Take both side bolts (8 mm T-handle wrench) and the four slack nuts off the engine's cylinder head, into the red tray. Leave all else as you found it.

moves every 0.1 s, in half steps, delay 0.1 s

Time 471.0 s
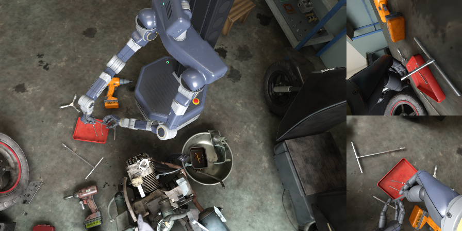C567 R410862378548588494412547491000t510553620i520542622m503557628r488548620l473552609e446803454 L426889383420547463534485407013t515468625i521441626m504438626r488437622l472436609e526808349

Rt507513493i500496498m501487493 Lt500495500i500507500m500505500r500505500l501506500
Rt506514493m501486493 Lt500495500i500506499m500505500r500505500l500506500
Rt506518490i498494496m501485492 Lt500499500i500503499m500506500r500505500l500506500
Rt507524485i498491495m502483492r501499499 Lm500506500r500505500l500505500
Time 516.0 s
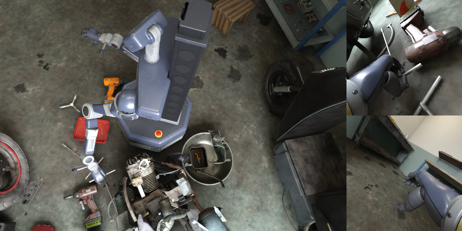C567 R398805496449583524425444535070t514505625i521590626m504590625r488590621l473590609e505825462 L420901293498600507447493585000t518463606i520442608m506455563r489457556l478458551e421799372

L492456467513482507500t500488493
L492456465513482507500t501487492
L494458465513482507500
L495466471509484507500
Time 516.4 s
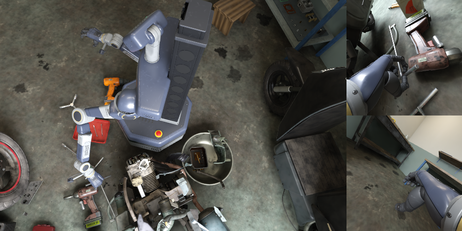C567 R398805496449583524425444535070t514505625i521590626m504590625r488590621l473590609e505825461 L418892286491598516437482575000t518463606i527445607m506455563r489457556l478458551e413790361

L496474479507490507500t503488493i494510493
L497486490504496502500
hold
L500498500
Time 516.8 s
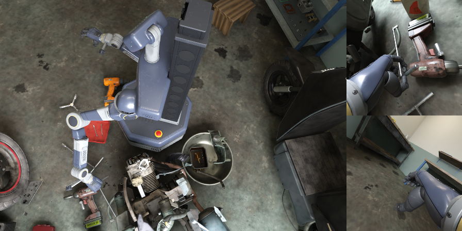C567 R398805496449583524425444535070t514505625i521590626m504590625r488590621l473590609e505825461 L417886282485597521431475568000t517463606i525444608m506455563r489457556l478458551e410784354

Lt505487493i496512492
hold
L503498494500498500500
L507496487502496500500
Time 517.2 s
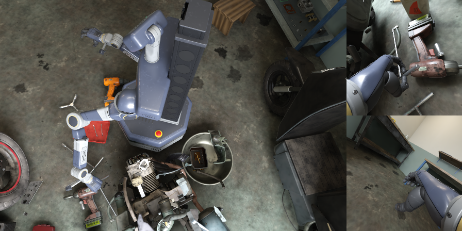C567 R398805496449583524425444535070t514505625i521590626m504590625r488590621l473590609e505825461 L417886282485597520431475568000t517463607i521443608m506455563r489457556l478458551e410785354

L513494477504492500500
L513494469504490500500
L516494466504488498500
L516496468504490498500
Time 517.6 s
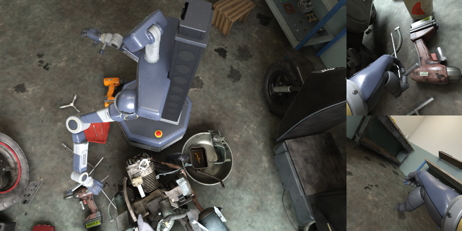C567 R398805496449583524425444535070t514505625i521590626m504590625r488590621l473590609e505825461 L419886277484596522428474564000t517463607i521443609m506455563r489457556l478458551e410784348

L515496470504490498500
L515498470504490498500
L515502471504492496500
L515504473504494496500
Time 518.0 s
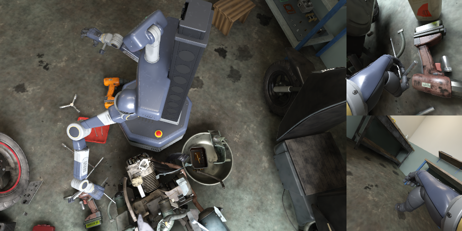C567 R398805496449583524425444535070t514505625i521590626m504590625r488590621l473590609e505825461 L422885270484596524423472557000t518463607i520442609m506455563r489457556l478458551e413785339

L515506475502494498500
L515510477502494498500
L516510480502496496500
L516510480502496496500
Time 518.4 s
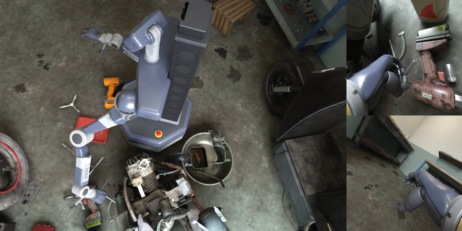C567 R398805496449583524425444535070t514505625i521590626m504590625r488590621l473590609e505825461 L425887265484595526420473553000t519463607i520442609m506455563r489457556l478458551e417787331

L515510477502494496500
L514512479502494496500
L512508485
L507504491502498498500
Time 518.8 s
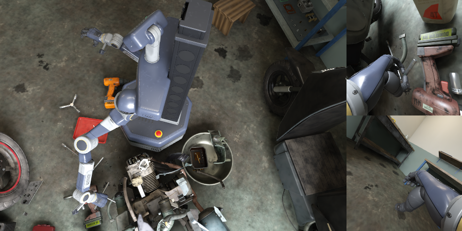C567 R398805496449583524425444535070t514505625i521590626m504590625r488590621l473590609e505825461 L428890260486595528417474549000t520463607i520442609m506455563r489457556l478458551e423789324

L505502494
L502500498
hold
L498498500
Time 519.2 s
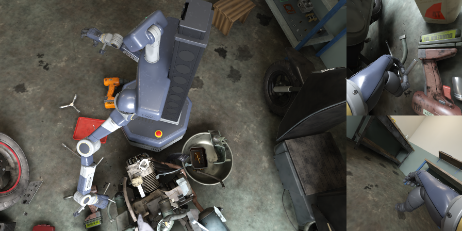C567 R398805496449583524425444535070t514505625i521590626m504590625r488590621l473590609e505825461 L430891259487595529416474548000t520463607i520443608m506455563r489457556l478458551e425790321

hold
L504498496498500502500
L511498491
L517498488498498500500
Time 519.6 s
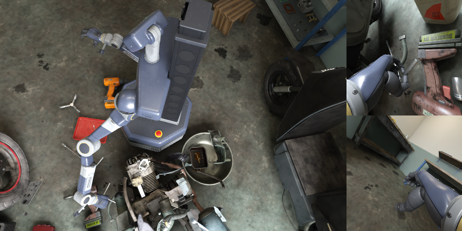C567 R398805496449583524425444535070t514505625i521590626m504590625r488590621l473590609e505825461 L430891259486595528416474548000t520463607i520443608m506455563r489457556l478458551e425790321

L524496485496496500500
L526496483
L528496481498498500500
L526496483496498500500
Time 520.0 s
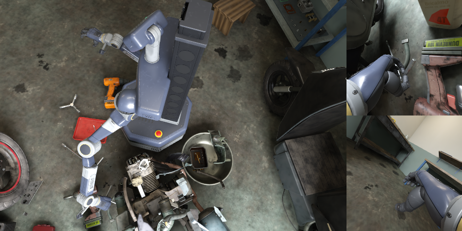C567 R398805496449583524425444535070t514505625i521590626m504590625r488590621l473590609e505825461 L434891255486596526415475547000t521463607i520443608m506455563r489457556l478458551e427790319

L526496483496496500500
L526496485496496500500
L526496485496498500500
L524496485496498498500
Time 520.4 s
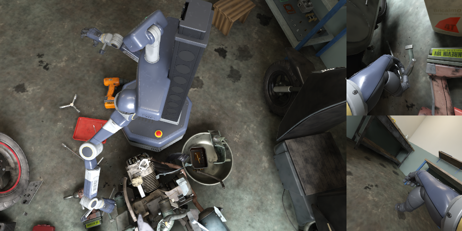C567 R398805496449583524425444534070t514505625i521590626m504590625r488590621l473590609e505825461 L440891252485596523414476545000t521463607i520443608m506455563r489457556l478458551e429790317

L524496486496498498500
L523496488494498499500
L525496489494498499500
L523496488494498497500
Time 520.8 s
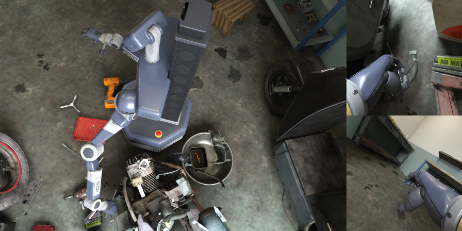C567 R398805496449583524425444535070t514505625i521590626m504590625r488590621l473590609e505825461 L445891248486597520413478545000t521463607i520443608m506455563r489457556l478458551e430791316

L524496486494498497500
L519496490
L513498493496500500500
L506498497
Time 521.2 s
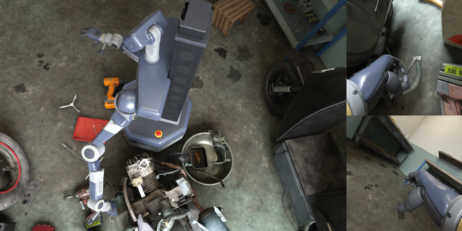C567 R398805496449583524425444535070t514505625i521590626m504590625r488590621l473590609e505825461 L450890246487598517412481544000t522463607i520443608m506455563r489457556l478458551e432791315

hold
Lt499488492i501512491
hold
L500496498
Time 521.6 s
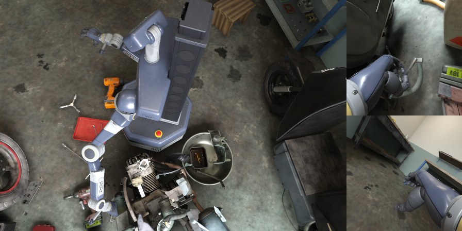C567 R398805496449583524425444535070t514505625i521590626m504590625r488590621l473590609e505825461 L451890245487598515412481544000t522463607i520443608m506455563r489457556l478458551e432791315

L504498496498502498500
L509500495496504496500
L515502494497506494500
L519502490497510494500
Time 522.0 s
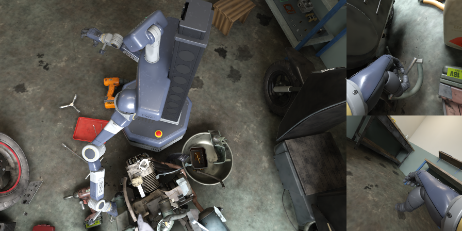C567 R398805496449583524425444535070t514505625i521590626m504590625r488590621l473590609e505825461 L452891245489598515413483546000t521463607i520443608m506455563r489457556l478458551e432792315

L523502490495510491500
L523502494495510489500
L518504498495510489500
L518506500495510487500
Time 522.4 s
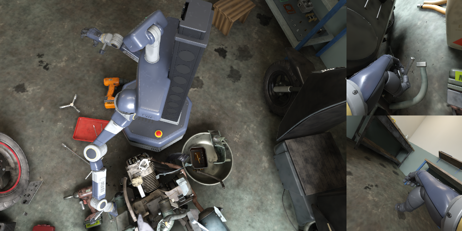C567 R398805496449583524425444535070t514505625i521590626m504590625r488590621l473590609e505825461 L457892243496599513415490552000t521463607i520443608m506455563r489457556l478458551e434794316

L520508502496512485500
L522512504498512486500
L522514504497510490500
L521518506499508492500
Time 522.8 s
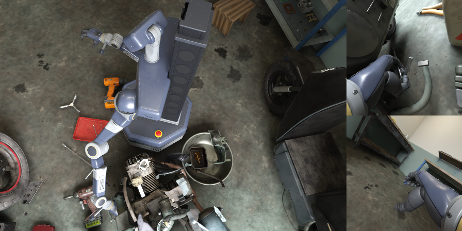C567 R398806496449583524425444535070t514505625i521590626m504590625r488590621l473590609e505825461 L459893243508599508419502559000t522463607i520442608m506455563r489457556l478458551e434799320

L521522506498506496500
L520524504498506500500t498488493
L514520504498506502500
L510520505498504502500
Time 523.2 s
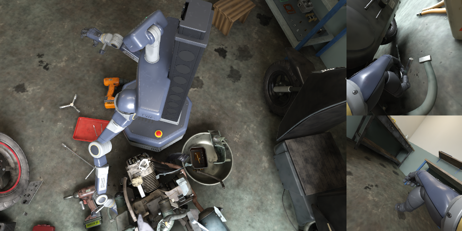C567 R398805496449583524425444534070t514505625i521590626m504590625r488590621l473590609e505825461 L463898244515599505423509563000t521464607i520443608m506455563r489457556l478458551e438803322

L506520505498504504500
L506520505498504504500
L503520506498504504500
L502518504497504506500
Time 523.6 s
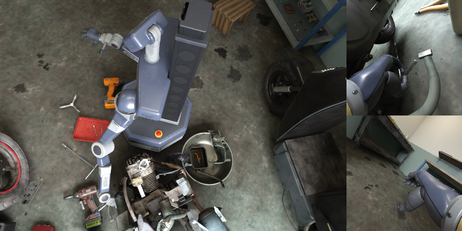C567 R398805496449583524425444534070t514505625i521590626m504590625r488590621l473590609e505825461 L465903245514599503425509565000t520464607i520443607m506455563r489457556l478458551e441805323

L502514502
L502510502498502504500
hold
hold
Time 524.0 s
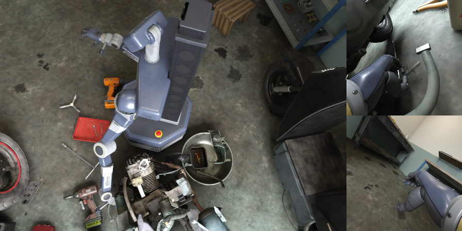C567 R398805496449583524425444534070t514505625i521590626m504590625r488590621l473590609e505825461 L465906246511599501426508567000t519464607i520443607m506455563r489457556l478458551e442807324

hold
L498498500500500500500
hold
L500506500
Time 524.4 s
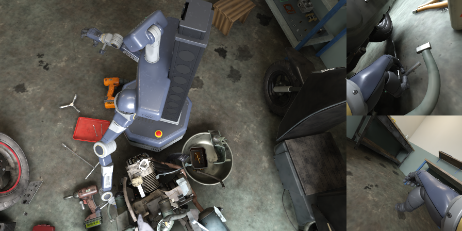C567 R398805496449583524425444535070t514505625i521590626m504590625r488590621l473590609e505825461 L465906246511599501426508567000t519464607i520443607m506455563r489457556l478458551e442807324

L502512502500498502500
L504516504
L502516504500498502500
L502510504
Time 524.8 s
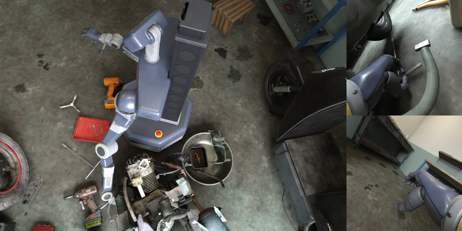C567 R398805496449583524425444535070t514505625i521590626m504590625r488590621l473590609e505825461 L465909247510599501425507566000t519464607i520443607m506455563r489457556l478458551e445807322

hold
Lt501486492i501511494
hold
Lt501490494i501508495
Lt500497498i500503498
Lt500501500i500499500
